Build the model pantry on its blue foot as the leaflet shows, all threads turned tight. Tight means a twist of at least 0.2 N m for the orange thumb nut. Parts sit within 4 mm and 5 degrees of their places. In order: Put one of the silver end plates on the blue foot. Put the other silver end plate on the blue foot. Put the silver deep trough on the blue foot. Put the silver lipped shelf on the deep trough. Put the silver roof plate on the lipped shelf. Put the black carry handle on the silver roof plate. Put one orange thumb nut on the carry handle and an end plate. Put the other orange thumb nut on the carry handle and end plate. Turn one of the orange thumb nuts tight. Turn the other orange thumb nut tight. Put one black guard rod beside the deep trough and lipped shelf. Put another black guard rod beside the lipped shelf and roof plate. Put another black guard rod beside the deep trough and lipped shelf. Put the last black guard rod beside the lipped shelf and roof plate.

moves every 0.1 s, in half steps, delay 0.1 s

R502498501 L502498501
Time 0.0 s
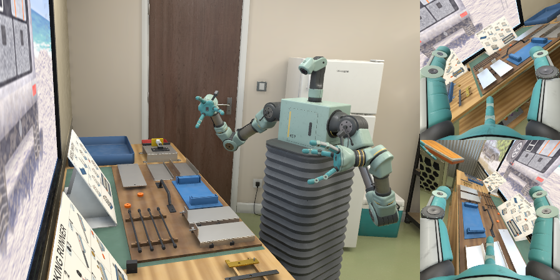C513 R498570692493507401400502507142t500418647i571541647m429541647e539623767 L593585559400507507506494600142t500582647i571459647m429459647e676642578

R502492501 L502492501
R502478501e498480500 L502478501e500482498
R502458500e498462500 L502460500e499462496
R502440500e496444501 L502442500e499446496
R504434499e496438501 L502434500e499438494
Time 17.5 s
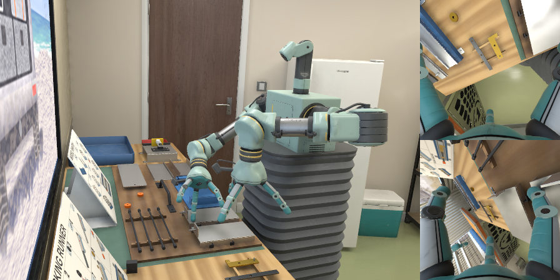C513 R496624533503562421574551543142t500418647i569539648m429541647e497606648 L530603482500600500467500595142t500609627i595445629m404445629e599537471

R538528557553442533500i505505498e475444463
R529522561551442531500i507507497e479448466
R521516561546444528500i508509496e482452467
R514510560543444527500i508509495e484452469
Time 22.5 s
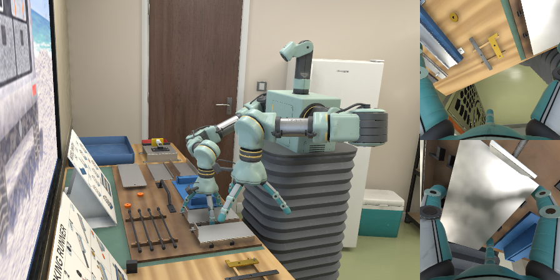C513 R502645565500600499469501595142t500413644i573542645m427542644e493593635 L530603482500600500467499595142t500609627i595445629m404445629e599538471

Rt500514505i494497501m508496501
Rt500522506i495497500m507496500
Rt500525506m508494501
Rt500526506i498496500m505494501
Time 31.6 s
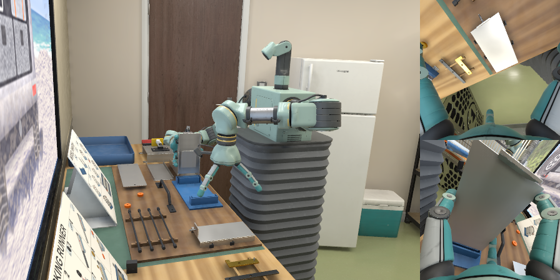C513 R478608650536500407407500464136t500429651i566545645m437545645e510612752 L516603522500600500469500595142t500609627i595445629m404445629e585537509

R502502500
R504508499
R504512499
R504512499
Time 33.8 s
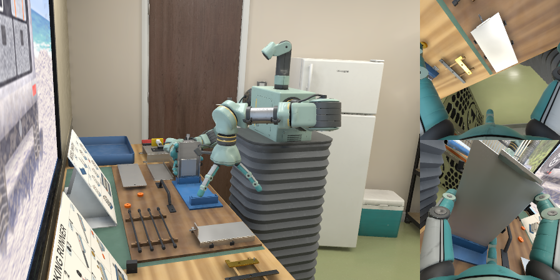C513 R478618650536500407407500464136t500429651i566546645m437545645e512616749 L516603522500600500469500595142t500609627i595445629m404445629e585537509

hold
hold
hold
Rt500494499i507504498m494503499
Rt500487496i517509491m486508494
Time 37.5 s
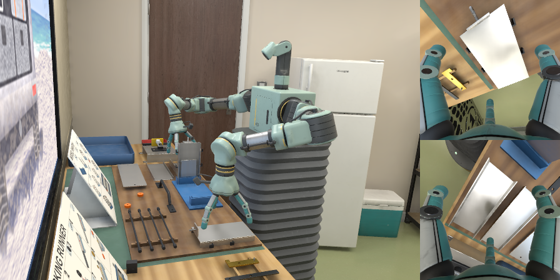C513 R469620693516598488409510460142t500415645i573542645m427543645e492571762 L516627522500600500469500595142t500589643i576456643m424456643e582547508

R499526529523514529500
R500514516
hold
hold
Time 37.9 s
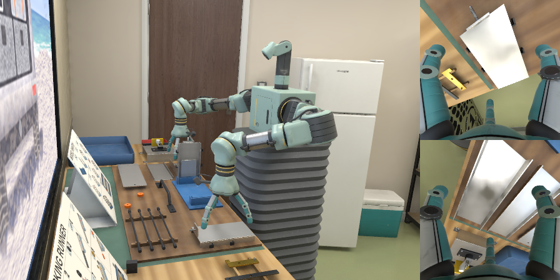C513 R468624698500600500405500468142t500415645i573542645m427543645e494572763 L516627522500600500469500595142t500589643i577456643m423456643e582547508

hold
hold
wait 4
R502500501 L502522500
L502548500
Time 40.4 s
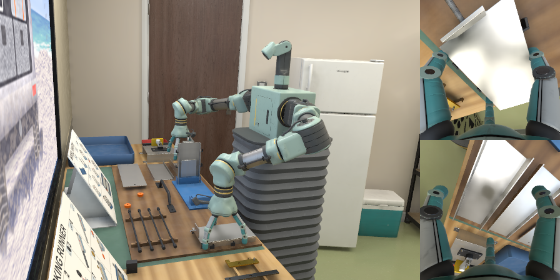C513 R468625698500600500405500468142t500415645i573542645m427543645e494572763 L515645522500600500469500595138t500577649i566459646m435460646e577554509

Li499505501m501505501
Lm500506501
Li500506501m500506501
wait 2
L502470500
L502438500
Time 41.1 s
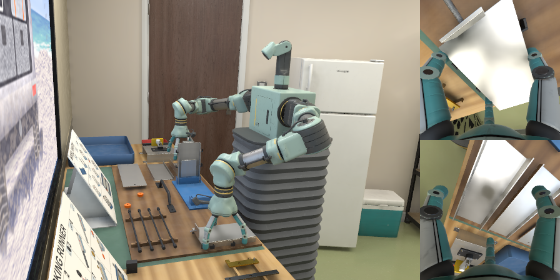C513 R468625698500600500405500468142t500415645i573542645m427543645e494572763 L516645522500600501469499595138t500576649i566458645m435459646e578554509

L502400501
L501378504
L503380503e515454501
L502398501e511458502
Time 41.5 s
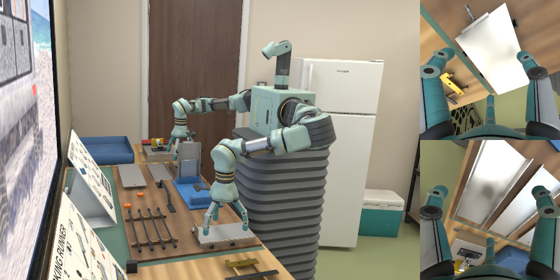C513 R468625698500600500405500468142t500415645i573542645m427543645e494572763 L516630522500600500469500595125t500562653i566464646m435464646e581549508

L502434501
hold
hold
hold
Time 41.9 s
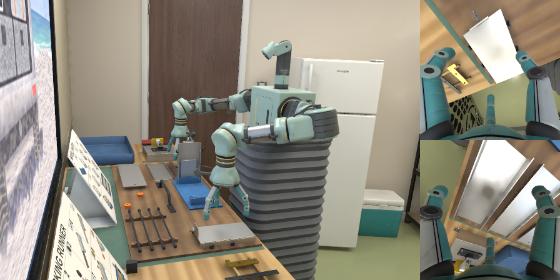C513 R468625698500600500405500468142t500415645i573542645m427543645e494572763 L516620522500600500469500595124t500561653i566464646m435465647e583544508

hold
L502504501t500524492i508493499m492493499
L502514500t500529489i511491496m488491496
L502522500
L502526500
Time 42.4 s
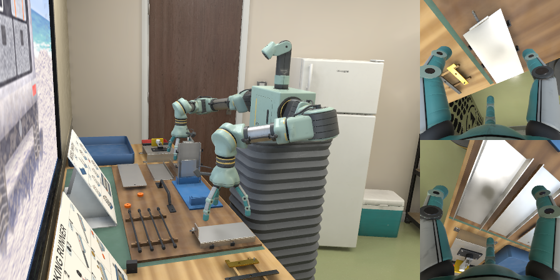C513 R468625698500600500405500468142t500415645i573542645m427543645e494572763 L516621522500600500469500595142t500579648i572459645m428459646e583544508

L502526500i502499499
L502526500
L502524500500502500500t500499500
L502524500
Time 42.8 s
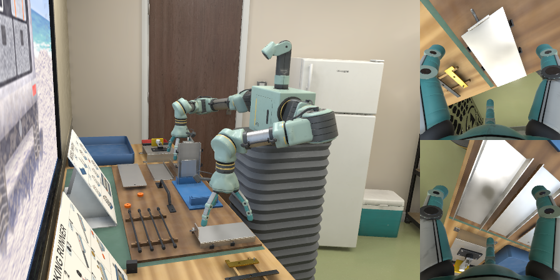C513 R468625698500600500405500468142t500415645i573542645m427543645e494572763 L516625521500600500469500595142t500590642i577456643m423456643e582546508

L501524498
L504526499
L503526497
L502524500
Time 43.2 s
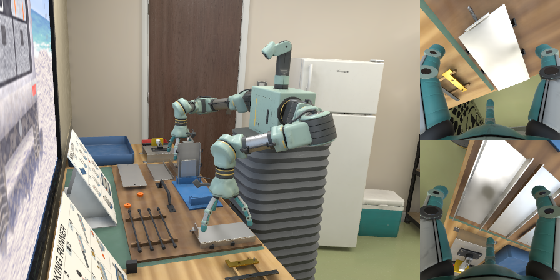C513 R468625698500600500405500468142t500415645i573542645m427543645e494572763 L516630521501600500470500595142t500589642i577456643m423456643e581548508

L502518500
hold
hold
hold
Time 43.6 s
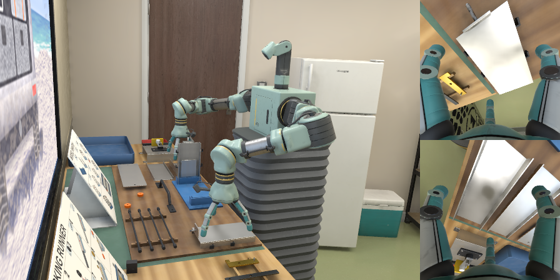C513 R468625698500600500405500468142t500415645i573542645m427543645e494572763 L516633521500600500470500595142t500589642i577456643m423456643e581549508

hold
L502514501
L502530501
L502544501500500502500
L502546501
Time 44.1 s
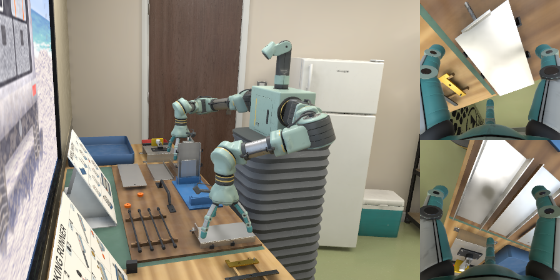C513 R468625698500600500405500468142t500415645i573542645m427543645e494572763 L516634521500600500470500595142t500589642i577456643m423456643e580550508

L502544501
L502538501
L502524501
L502512501
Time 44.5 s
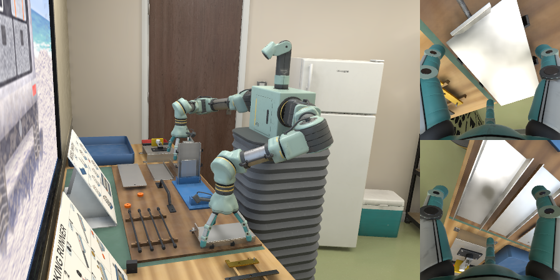C513 R468625698500600500405500468142t500415645i573542645m427543645e494572763 L516643521500600500469500595142t500589642i577456643m423456643e579553509

hold
hold
hold
Lt500497503i494503504m506503504
Lt500494502i489506504m510506504
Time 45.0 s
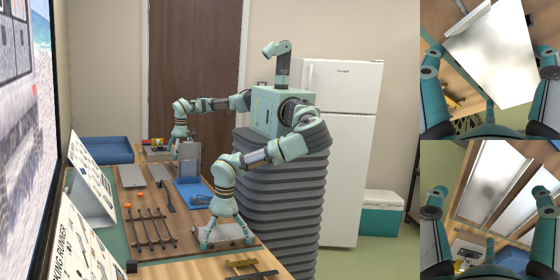C513 R468625698500600500405500468142t500415645i573542645m427543645e494572763 L516645521500600500470500595142t500589642i577456643m423456643e578554509

Lt500483507i490506503
Lt500486506
Lt500483506i494504501m506503501
Lt500483505i493505501m506503501
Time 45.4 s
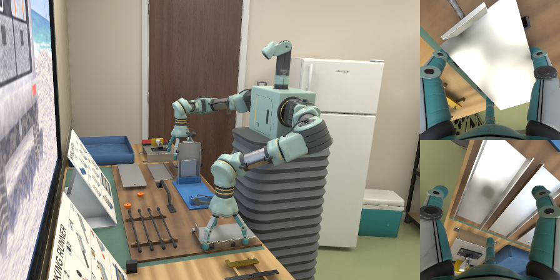C513 R468625698500600500405500468142t500415645i573542645m427543645e494572763 L516645521500600500470499595140t500579648i567461646m432461646e578554509

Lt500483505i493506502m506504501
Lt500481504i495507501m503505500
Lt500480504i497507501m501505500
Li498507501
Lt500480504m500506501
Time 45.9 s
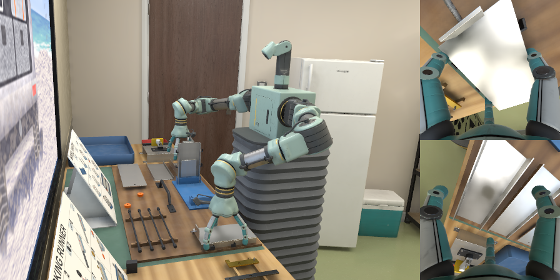C513 R468625698500600500405500468142t500415645i573542645m427543645e494572763 L516644521499600501469499595136t500574650i564458645m435458645e579554509

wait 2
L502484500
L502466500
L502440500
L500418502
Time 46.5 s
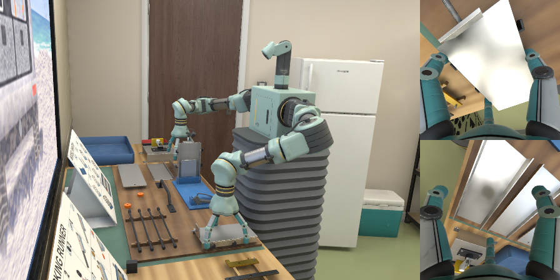C513 R468625698500600500405500468142t500415645i573542645m427543645e494572763 L516642521500600501470499595137t500572650i564456645m434456645e579553508

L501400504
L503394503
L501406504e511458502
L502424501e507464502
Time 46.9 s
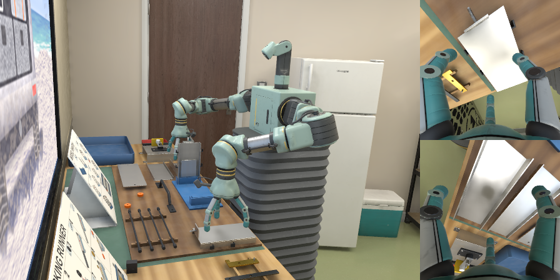C513 R468625698500600500405500468142t500415645i573542645m427543645e494572763 L516627521499600500470499595118t500555653i563465647m435464646e583548508

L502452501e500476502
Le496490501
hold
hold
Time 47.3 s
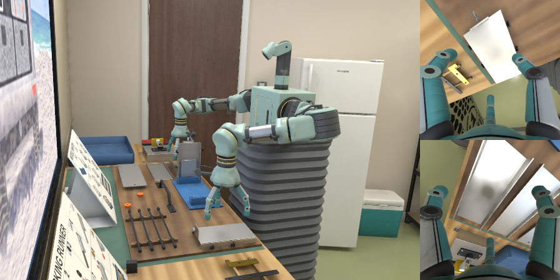C513 R468625698500600500405500468142t500415645i573542645m427543645e494572763 L516620521499600500470500595118t500554654i562466647m435464646e584544508

hold
hold
L502506501t500527493i508494500m495496500
L502516500t500532490i514490496m488492496
L502524500498502500500t500530490i513491496
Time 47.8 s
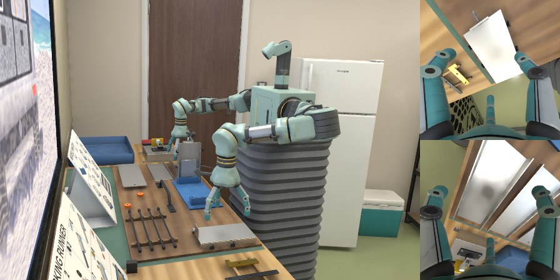C513 R468625698500600500405500468142t500415645i573542645m427543645e494572763 L516620521500600500469500595122t500559653i564465647m434463646e584544508

L502526500m493495497
L502528500
L502528500
L502528500
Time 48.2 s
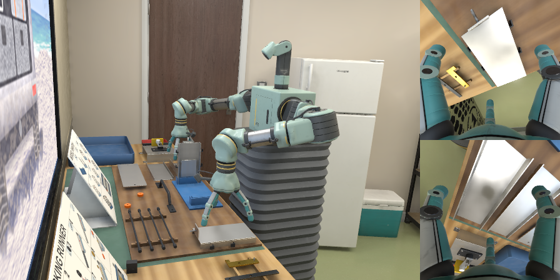C513 R468625698500600500405500468142t500415645i573542645m427543645e494572763 L516625521499600500470500595142t500588643i576456643m423456643e583546508

L502528500
L502526500500502500500
L502526500
L502526500
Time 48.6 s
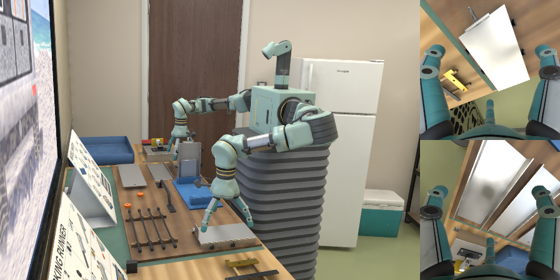C513 R468625698500600500405500468142t500415645i573542645m427543645e494572763 L516630520500600500471500596142t500589643i577456643m423455643e582547508

L502526500
L502518501
L502510501
hold
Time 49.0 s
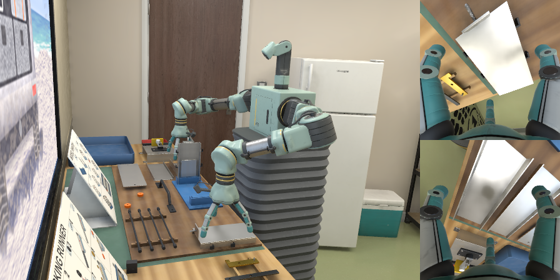C513 R468625698500600500405500468142t500415645i573542645m427543645e494572763 L516634520500600500471500596142t500589643i577456643m423455643e581549508

hold
hold
L502518501
L502538501501500498500
L502554501
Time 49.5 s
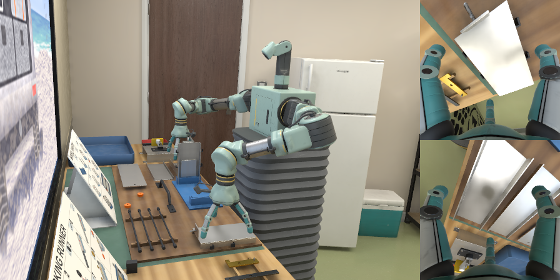C513 R468625698500600500405500468142t500415645i573542645m427543645e494572763 L516635520500600500471500596142t500589643i577456643m423455643e581550508

L502554501
L502538501
hold
hold
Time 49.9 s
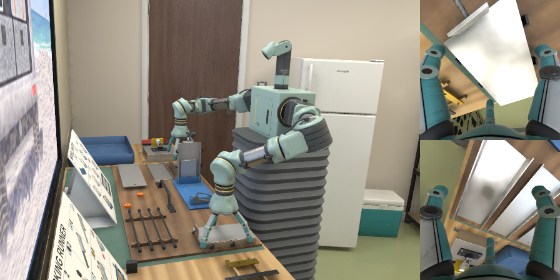C513 R468625698500600500405500468142t500415645i573542645m427543645e494572763 L516643520501600500471500596142t500589643i577456643m423455643e578553509

hold
hold
Lt500493502i491505503m509505503
Lt500490505i490505504m510506504
Lt500483507i490505504m510506504
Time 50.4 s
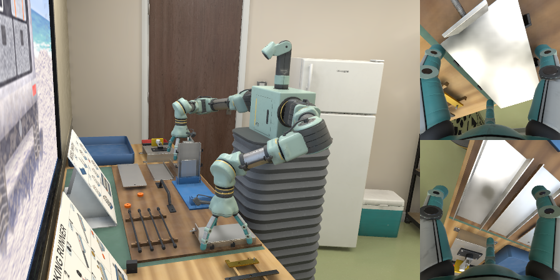C513 R468625698500600500405500468142t500415645i573542645m427543645e494572763 L516644520501600500471500596142t500588643i575457643m424456643e578553509

Lt500485505i492505502m509505502
Lt500487504i494504501m507504501
Lt500487504i495505501m507505501
L502498500t500483504i494508501m508508501
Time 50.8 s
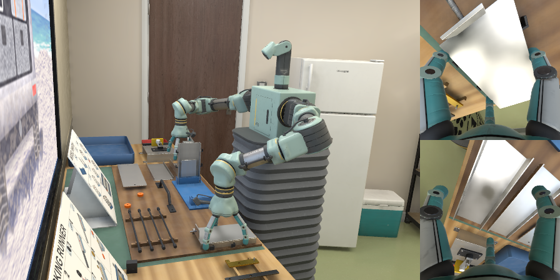C513 R468625698500600500405500468142t500415645i573542645m427543645e494572763 L516644520501600500471500596137t500577648i565460646m435461646e578553509

Lt500479505i494511502m509511502
Lt500477505m510514503
Lt500475505i494511502m512518503
L502498500498500500500t500474505m512519503
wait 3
L502490500
L502480500
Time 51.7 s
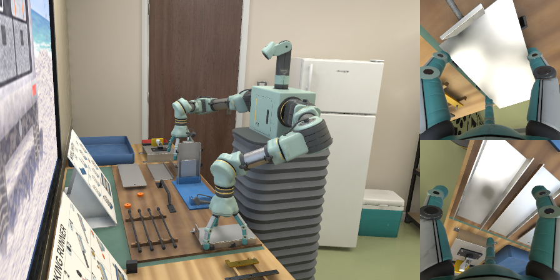C513 R468625698500600500405500468142t500415645i573542645m427543645e494572763 L516644520501600501471499596134t500576649i564460646m438461646e578553509

L500470500
L500464502
L501462504
L501462504
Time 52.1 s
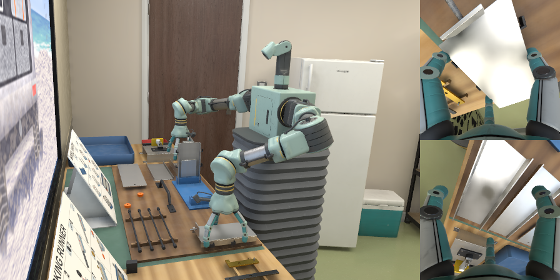C513 R468625698500600500405500468142t500415645i573542645m427543645e494572763 L516641520501600500471500596134t500576649i564460646m438461646e579552508

L500472502
L502482501
hold
hold
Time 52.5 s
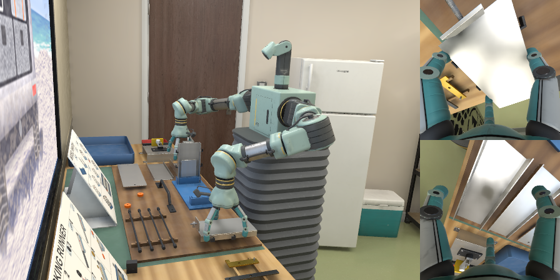C513 R468625698500600500405500468142t500415645i573542645m427543645e494572763 L516637520500600500471500596134t500576649i564460646m438461646e580551508

hold
L500472502
L500448502
L500428502
L500420502
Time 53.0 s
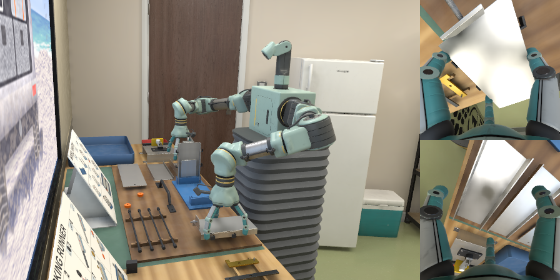C513 R468625698500600500405500468142t500415645i573542645m427543645e494572763 L516634520500600500471500596134t500576649i564460646m438461646e581550508

L502422501
L502428501
L502448501
hold
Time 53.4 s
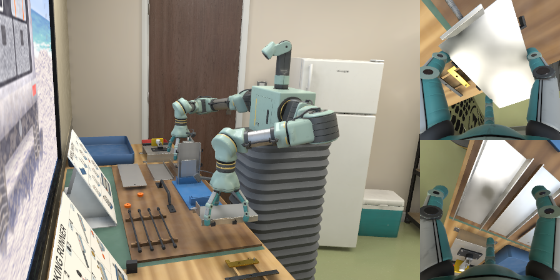C513 R468625698500600500405500468142t500415645i573542645m427543645e494572763 L516622520500600500471500596134t500576649i564460646m438461646e584546508

hold
hold
hold
L501484520509518502500
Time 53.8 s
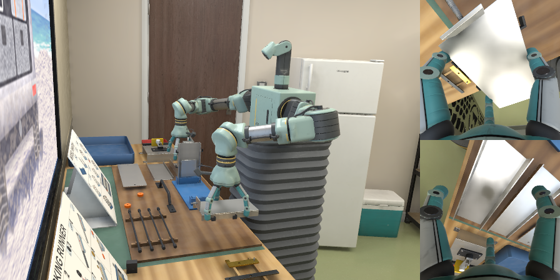C513 R468625698500600500405500468142t500415645i573542645m427543645e494572763 L516619520500600500471500596134t500576649i564460646m438461646e584545508

L499474537517538504500
L496462559529560508500
L494456569536572512500
L493452576543576515500
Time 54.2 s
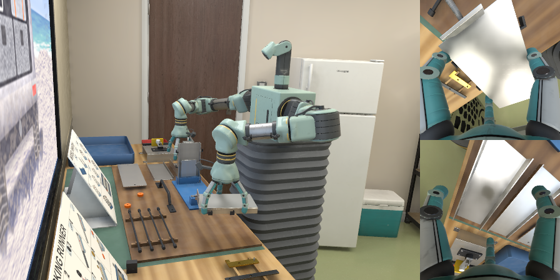C513 R468625698500600500405500468142t500415645i573542645m427543645e494572763 L515616526499600509492490599134t500576649i564459646m438461646e585545508

L494450578545576518500
L492450578549574523500e490504500
L492452578552572527500e488506501
L492452578555568532500e490510500
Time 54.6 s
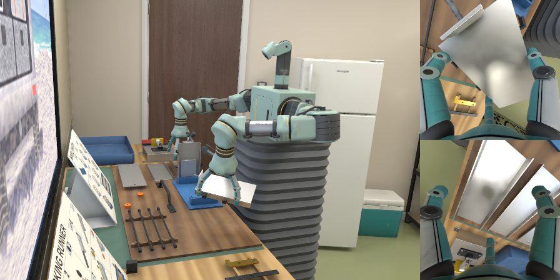C513 R468625698500600500405500468142t500415645i573542645m427543645e494572763 L514609539498594534534468588134t500576649i564459646m438461646e585545508

R502498501 L490456578556562536500
L489460575554552538500
L486468571552544537500
Re497502495 L485476567548536536500e482552500
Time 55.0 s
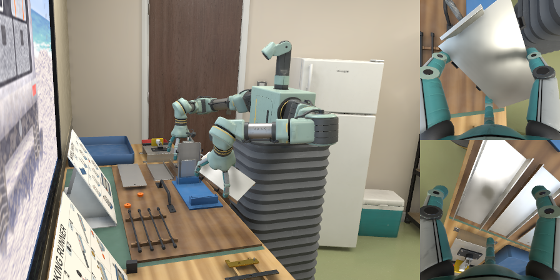C513 R468625698500600500405500468142t500415645i573542645m427543645e494572763 L512602552498579561567456560134t500575649i564459646m438461646e584548508

L483482559540528531500e482574502
L484488553536520529500e487598505
L486490546533516527500e492610510
L486492546533514527500e492616516
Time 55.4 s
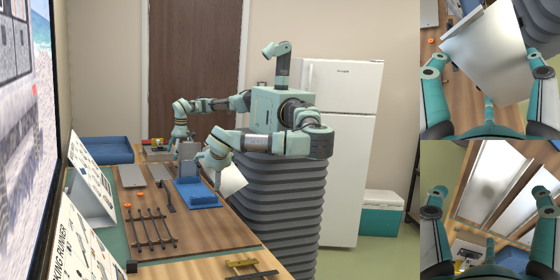C513 R468625698500600500405500468142t500415645i573542645m427543645e494573763 L509599562497563578583458538134t500575649i564459646m438461646e582557508

L478496561542512537500e490626525
L466502582550510548500e484638537
L458504600557502558500e490644545
L454506608560494564500
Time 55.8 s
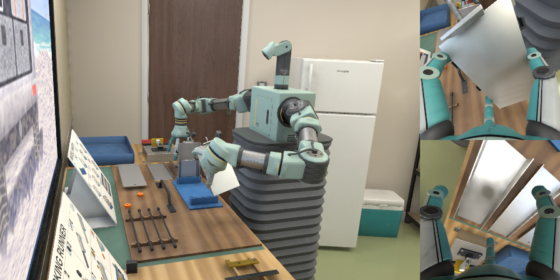C513 R468625698500600500405500468142t500415645i573542645m427543645e494572763 L505599573492542590593470523134t500576649i564459646m438461646e580576511

L460516598554486561500
L466530582546480553500e515646579
L480544552532480540500e518624576
L490552529521484526500
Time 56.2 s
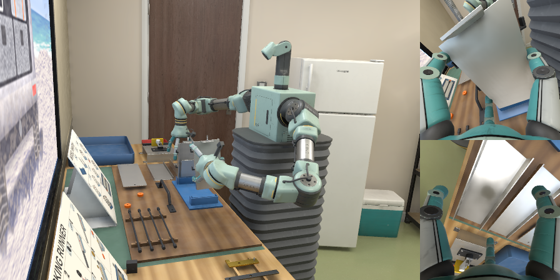C513 R468625698500600500405500468142t500415645i573542645m427543645e494572763 L498601588477509597597494523134t500576649i564459646m438461646e581599521

L498542511
hold
L502508501
hold
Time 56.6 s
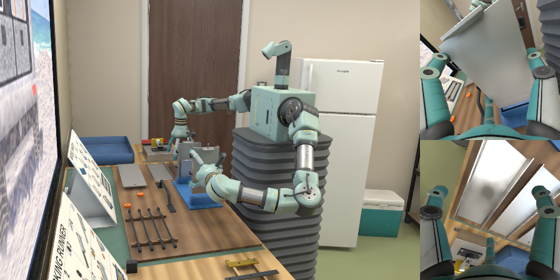C513 R468625698500600500405500468142t500415645i573542645m427543645e494572763 L497608590471501596596501529134t500576649i564459646m438461646e584611529

hold
hold
L504502499
L504508499
L502512500
